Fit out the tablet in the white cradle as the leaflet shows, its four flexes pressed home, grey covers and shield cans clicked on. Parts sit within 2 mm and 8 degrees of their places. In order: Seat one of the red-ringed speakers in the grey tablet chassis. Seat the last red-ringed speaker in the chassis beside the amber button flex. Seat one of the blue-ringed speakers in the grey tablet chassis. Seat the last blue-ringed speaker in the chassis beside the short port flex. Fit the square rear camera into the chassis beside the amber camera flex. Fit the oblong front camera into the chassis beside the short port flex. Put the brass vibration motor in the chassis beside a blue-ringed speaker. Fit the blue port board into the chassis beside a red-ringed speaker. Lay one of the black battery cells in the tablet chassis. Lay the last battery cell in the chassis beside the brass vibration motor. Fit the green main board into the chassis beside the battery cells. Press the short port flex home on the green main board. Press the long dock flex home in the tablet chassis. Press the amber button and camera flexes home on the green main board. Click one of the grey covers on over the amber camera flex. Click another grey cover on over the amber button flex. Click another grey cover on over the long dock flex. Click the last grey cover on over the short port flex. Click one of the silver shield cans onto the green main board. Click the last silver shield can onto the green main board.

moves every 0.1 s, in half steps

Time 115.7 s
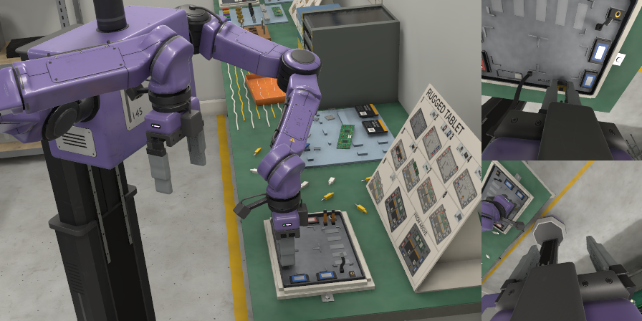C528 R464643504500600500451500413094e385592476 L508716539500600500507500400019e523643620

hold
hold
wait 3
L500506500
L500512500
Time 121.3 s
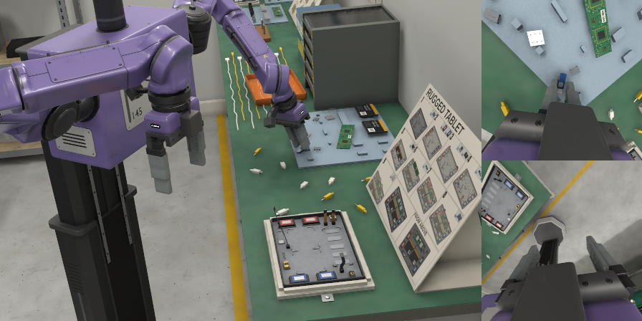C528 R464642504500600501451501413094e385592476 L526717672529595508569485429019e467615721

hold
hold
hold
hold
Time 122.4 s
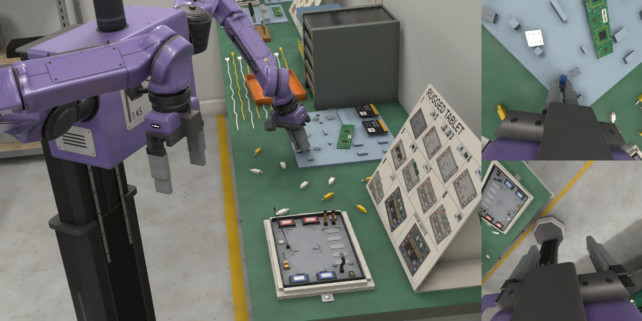C528 R464643504500600501451501413094e385592476 L526719672530595509569485429011e469616720

L500474511500510511500
L501472522500518520500
L503482529499526528500
L503492534498532532500
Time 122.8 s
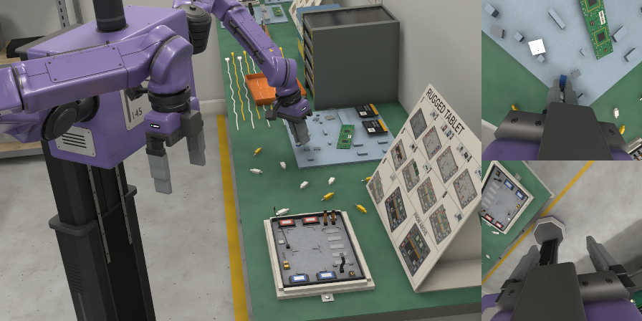C528 R464642504500600501451501413094e385592476 L526715676520598506562492422011e466613721

L504498536495534533500
L505508535493534532500
L504516532494530530500
L501528522496522520500
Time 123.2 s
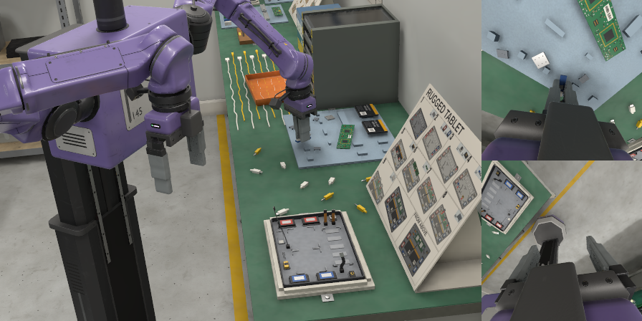C528 R464642504500600501451501413094e385592476 L527716681505600501549499413011e468612720

L500532511
L498526504
L500514500500502500510
L500506500500500500506
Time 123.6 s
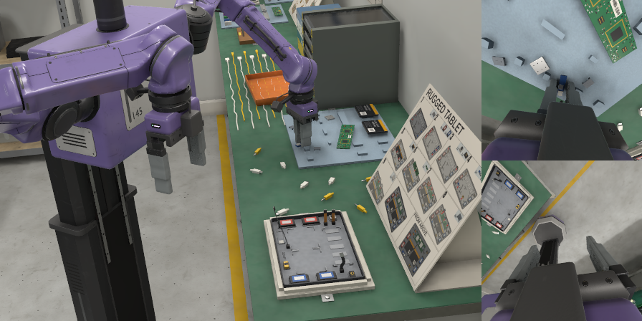C528 R464642504500600501451501413094e385592476 L527720683500600500544500410021e472614720

L500502500
hold
hold
hold
L500480500500498500500
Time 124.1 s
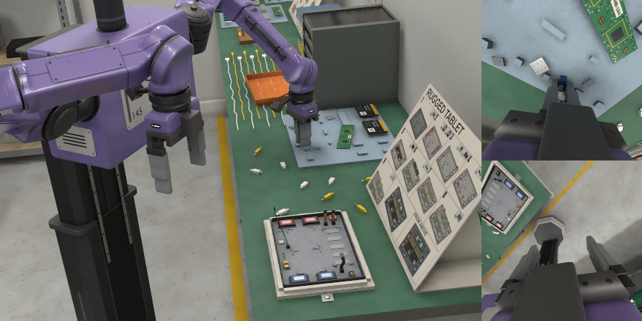C528 R464642504500600501451501413094e385592476 L527720683500600500544500410017e472614720

L500460500500500500500
L500444500500524500500
L500442500500556500500
L499454497500588500500
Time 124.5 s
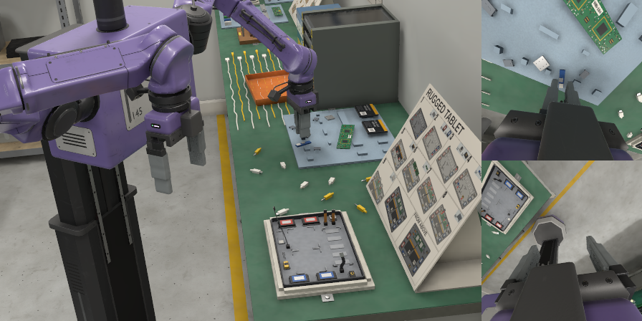C528 R464642504500600501451500413094e385592476 L527712683500600500528500404017e467612720

L501470498500608500539
L501486498500618500500
L503496499500620500500
L501500498502622501500
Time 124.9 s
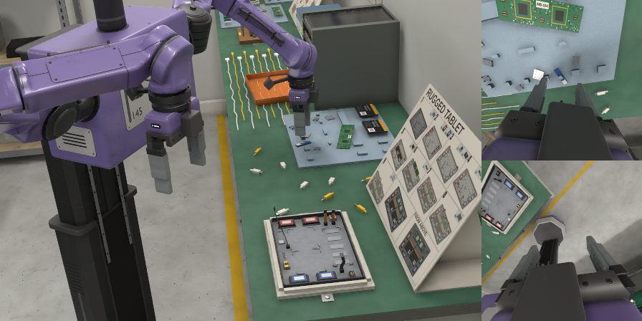C528 R464643504500600501451500413094e385592476 L527709682500600500464500407056e465612720

L501500498502620501500
L501502498500608500500
L501504498500590500500
L501508498500566500500
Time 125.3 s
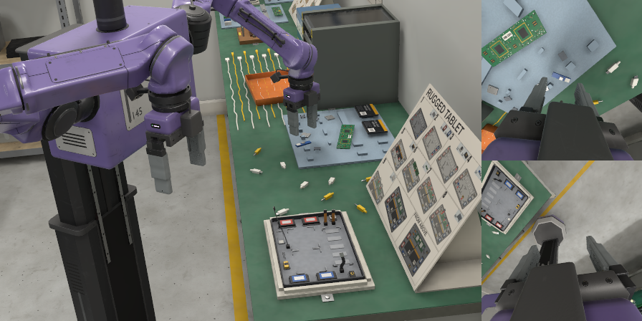C528 R464642504500600501451501413094e385592476 L527710682500600500418500443056e465613721

L500512500500542500500
L500510500500524500500
L500506500
hold
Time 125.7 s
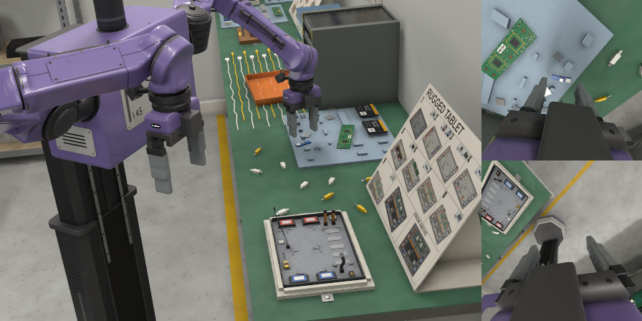C528 R464642504500600501451501413094e385592476 L527711682500600500411500455056e466614721

hold
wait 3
L500516500500500500497
L500532500
L500542500
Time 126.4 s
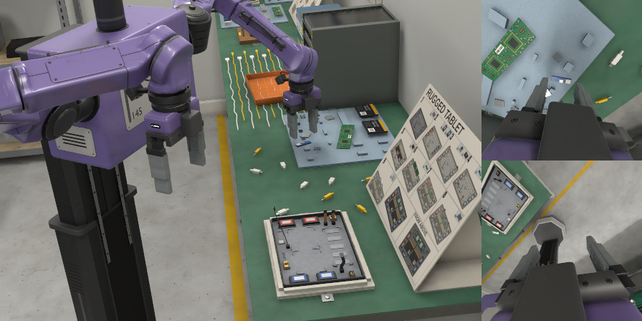C528 R464642504500600501451501413094e385592476 L527712682500600500410500455053e467614720

L501542498
L500534500
L500526500
hold
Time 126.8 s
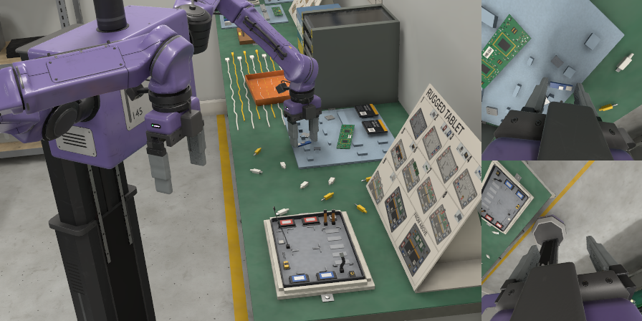C528 R464642504500600501451500413094e385592476 L527719682500600500410500455053e471616720

hold
hold
hold
L498500499500502500488
hold
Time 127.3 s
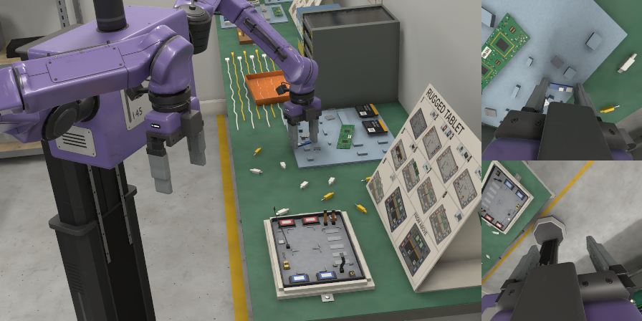C528 R464642504500600501451501413094e385592476 L527720682500600500410500455053e471616720

L500500500
hold
hold
L500500500500500500496
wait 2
L499480502
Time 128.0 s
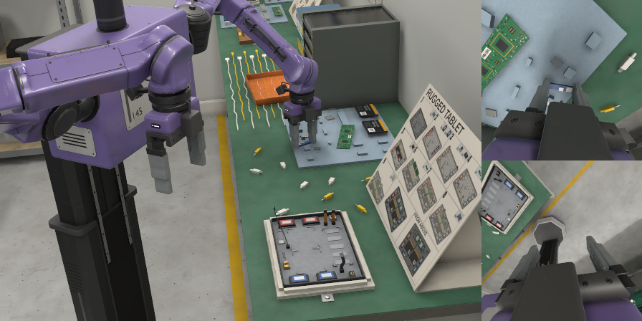C528 R464642504500600501451501413094e385592476 L527720682500600500410500456045e471616720

L500460500
L502436479500494500500
L504424450500486500500
L505432405500474500500
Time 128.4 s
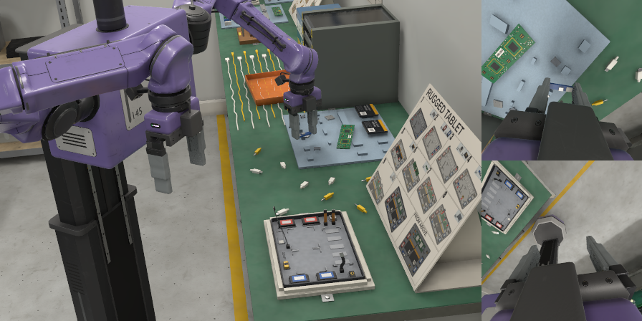C528 R464642504500600500451500413094e385592476 L528710677500600500412500452045e468614720

L504448367500462500500
L499470343499456502500
L494486335500452500500
L485496333500452500500
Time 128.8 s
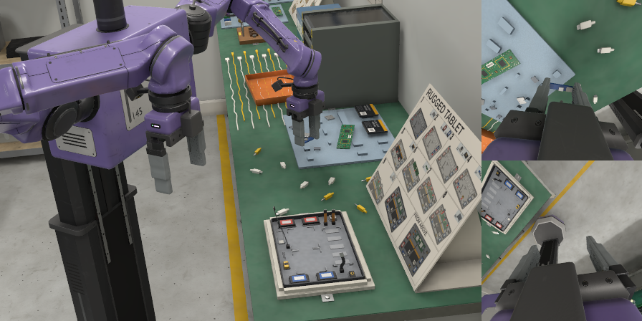C528 R464643504500600500451500413094e385592476 L528705656500600500424500435045e482617718

L477500334500450500500
L468500335498450499500
L461498336498450499500
L453498337498450499500
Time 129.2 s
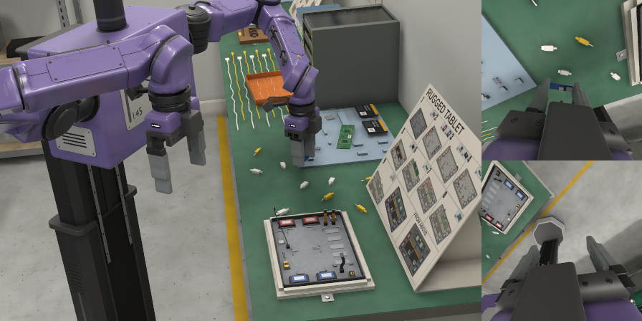C528 R464642504500600500451500413094e385592476 L523705626500600501448501415045e504625706

L447498341498450499500e610548377
L440500344498450499500
L432500348497450501500
L423500348497450501500e573534342
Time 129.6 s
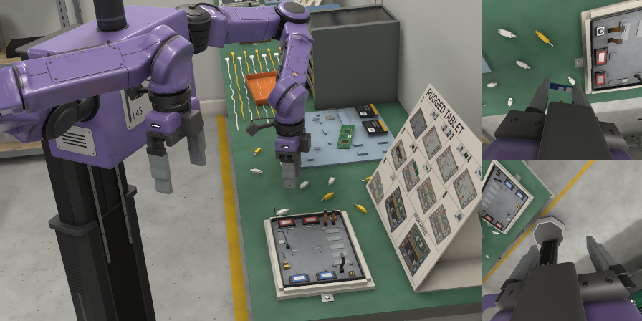C528 R464642504500600500451500413094e385592476 L515705603500600501470501405045e522632684

L417498352498450499500e558528336
L415500362498452499500e540524337
L417502376498456499500e523518347
L432508404497466501500e507518379
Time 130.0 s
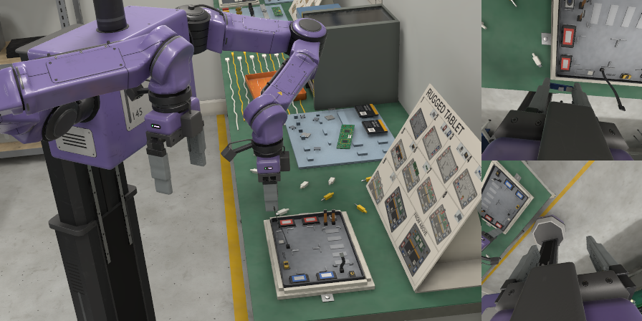C528 R464643504500600500451500413094e385592476 L500705578500600501499501400045e530636657

L448514428497476501500
L466514436
L480512433
L495508439e491510440
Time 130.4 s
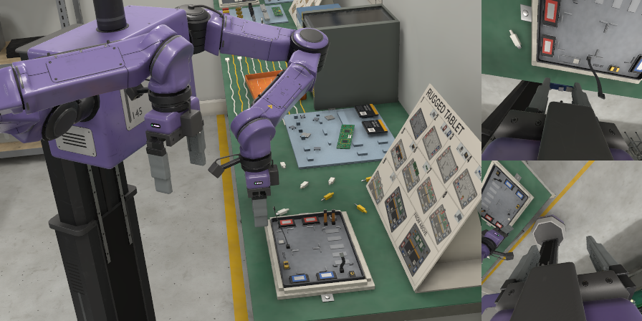C528 R464642504500600500451500413094e385592476 L495707566500600500507500400045e530638643

L510506450500500500500e493510460
L537504474e497506492
L563502494e502500516
L578500505e505498530
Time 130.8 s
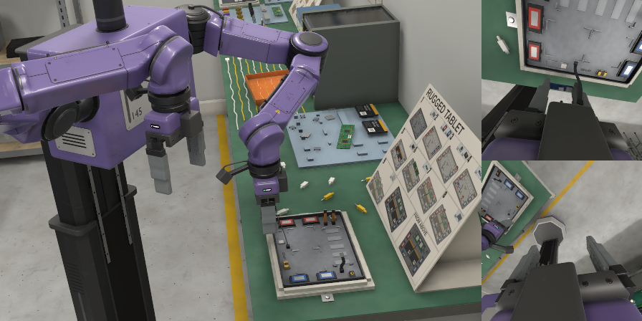C528 R464643504500600501451501413094e385592476 L501708562500600500507500400045e529639639

L575502508e504500532
L545518512
L513534516
L492544518
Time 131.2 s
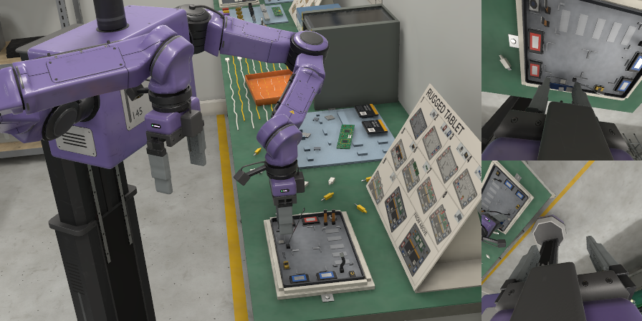C528 R464643504500600501451501413094e385592476 L508711564500600500507500400045e529640643

L486540518
L490528513
L492516508
hold
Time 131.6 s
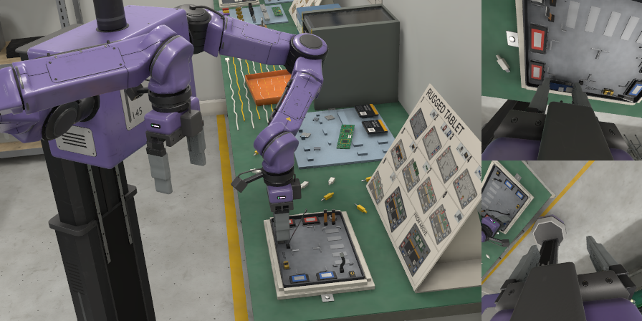C528 R464642504500600501451501413094e385592476 L506716566500600500507500400045e529642644

hold
hold
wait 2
L501506503
L501512503500502500500e497512503
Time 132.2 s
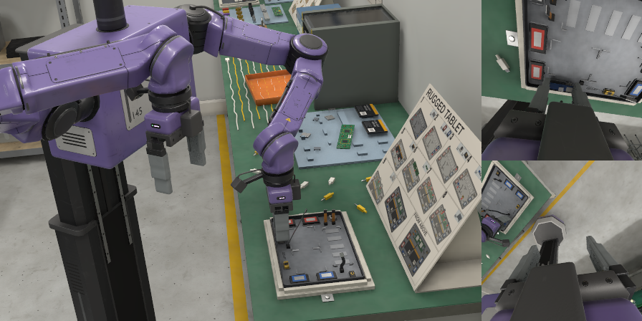C528 R464642504500600501451501413094e385592476 L506716566500600500507500400045e529642644

L501516503
L500514500
L500512500
hold
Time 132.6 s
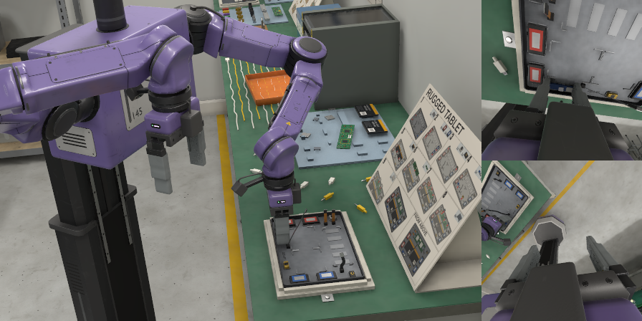C528 R464642504500600501451501413094e385592476 L506719566500600500506500400045e528644645

L500506500
hold
hold
L500502500499500502510
L500498500499500502503
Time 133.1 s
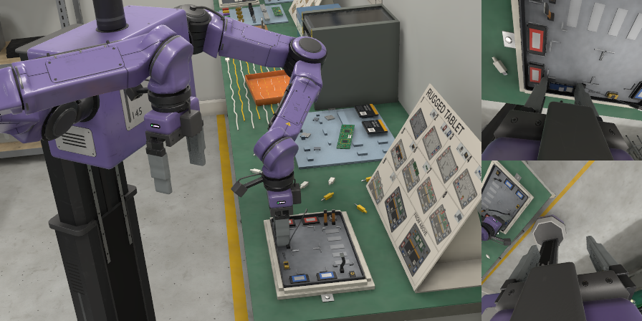C528 R464642504500600500451501413094e385592476 L506719566500600500506500400055e528644644

L496482498
L498462499
L512440522500508500500e511468531
L531430554500518500520e511464567
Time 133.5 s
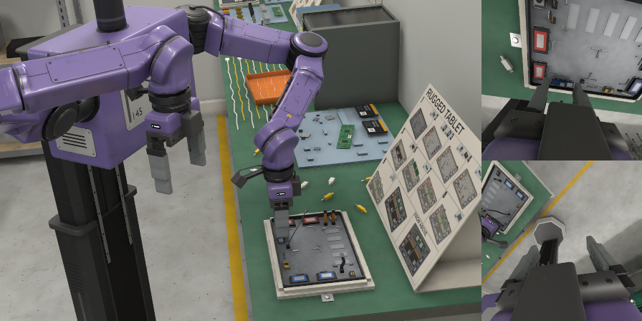C528 R464643504500600501451501413094e385592476 L507712568500600500504500400048e529641646

L553440596500530500500e503466612
L569460625500540500500e490470641
L577480643500546500500e474474656
L579492648500548500500e458474656
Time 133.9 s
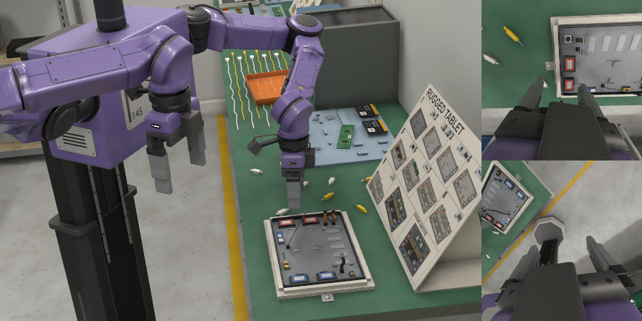C528 R464642504500600501451501413094e385592476 L518706587500600499482499402068e528636666

L579498648502548501500e446474649
L580500646503548499500e438472632
L580502646503548499500e430466625
L580502646503548499500e425468612
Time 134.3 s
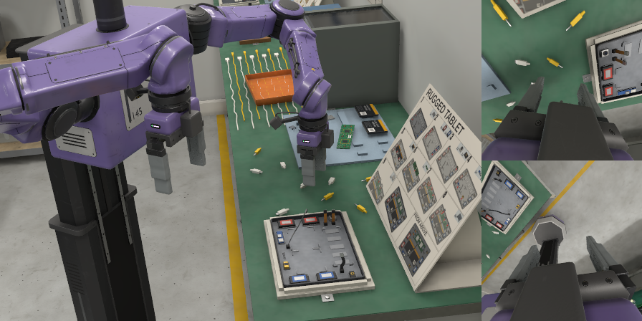C528 R464643504500600501451501413094e385592476 L530706611500600499456499410068e519631689

L581500647502548501500
L579500648502548501500
L580500646501548498500
L580500646501548498500
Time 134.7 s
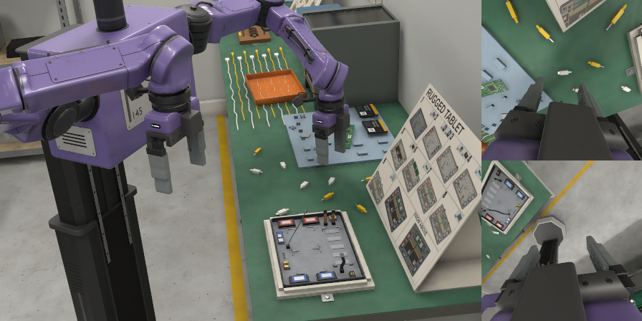C528 R464642504500600501451501413094e385592476 L543706635500600499434499425068e506626704

L580500646501548498500
L580498646500550500500
L580500646502548501500
L580500646503548499500
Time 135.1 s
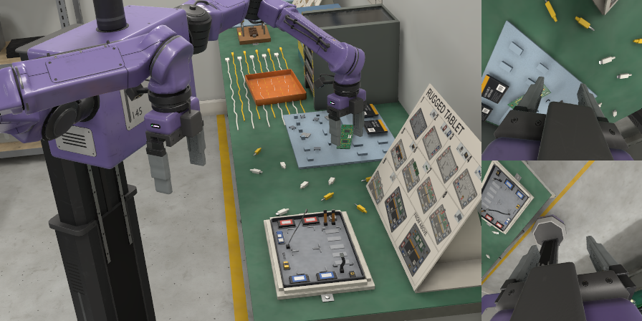C528 R464642504500600501451501413094e385592476 L556706659499600500416499446068e498622710

L580500644501548498500
L578500644501550498500
L580500646501550498500
L578500645501548498500
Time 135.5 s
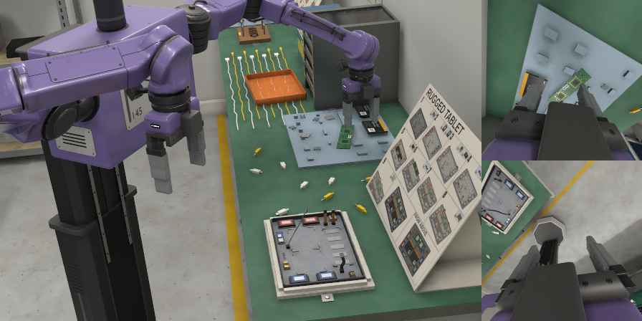C528 R464642504500600501451501413094e385592476 L569706683500600499404500471068e496621712

L571504630501544498500
L558508609503536499500
L543514574503526499500
L527516548503516499500
